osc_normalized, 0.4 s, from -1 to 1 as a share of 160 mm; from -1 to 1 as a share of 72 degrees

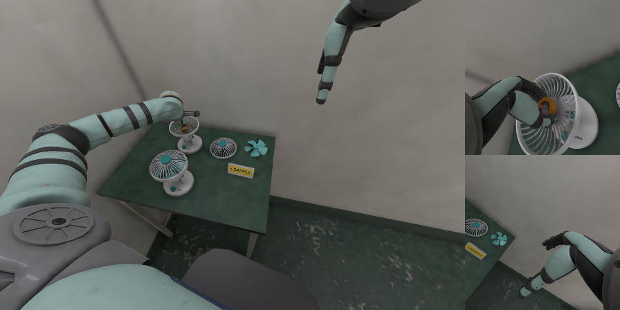R 404 -3 467, 0 0 -100, 100 0 0, 81, tips 13 -10 103, 18 89 104, 3 90 105. L 555 460 116, 0 0 -100, -78 -62 0, 34, tips 13 -16 104, 18 -62 105, 3 -64 105. Base. Camera 116 32 594, 58 26 -77, 37 -93 -4

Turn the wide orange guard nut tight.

[0.000, 0.000, 0.000, 0.000, 0.000, 0.000, -1.00, 0.000, 0.000, 0.000, 0.000, 0.000, 0.000, 0.000, 0.000, 0.000, -0.010, -0.003, -0.005, -0.005, 0.001, -0.600, 0.52, 0.000, 0.000, 0.000, 0.000, 0.000, 0.000, 0.000, 0.000, 0.000, 0.000, 0.000, 0.000]
